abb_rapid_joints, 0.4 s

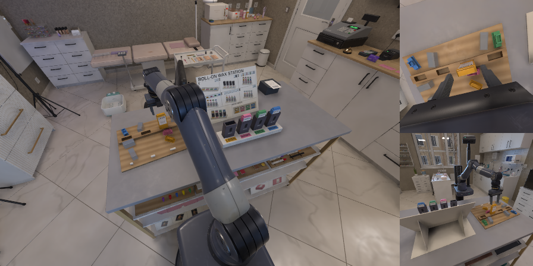R joints -12 58 39 -1 73 6, 711 131 1036, 18 2 -98, 10 -99 0, 67. Torso joints 551. Base. Head -18 48. Camera 17 129 1575, 64 -21 -74, -32 -95 0
MoveAbsJ [-11.6,57.8,38.7,-0.9,73.2,6.0], vmax, fine, tool0;
g_MoveTo 67.3;
Set_torso [550.9];
Set_base [0.0,0.0,0.0];
Set_head [-18.5,47.6];

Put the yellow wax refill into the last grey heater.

MoveAbsJ [-11.6,59.0,39.5,-1.0,71.6,5.4], vmax, fine, tool0;
